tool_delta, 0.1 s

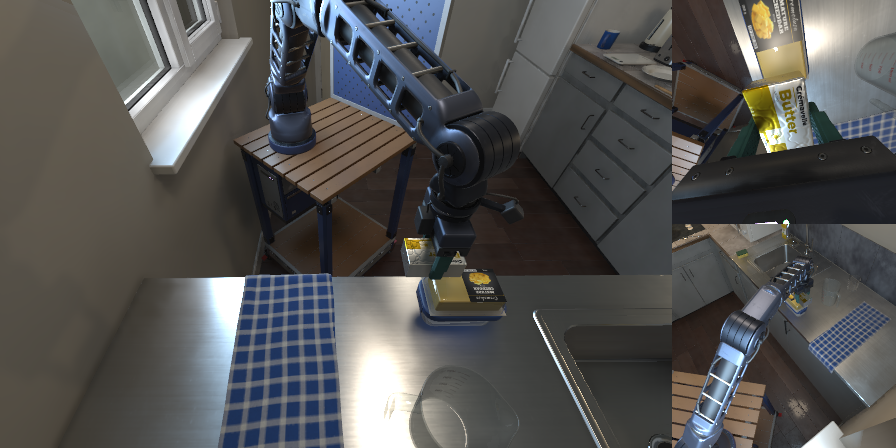R 174 434 331, 0 100 0, 0 0 -100, 62. Camera 619, 0 72 69, 100 0 0

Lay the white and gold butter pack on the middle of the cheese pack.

R562507508500500500495
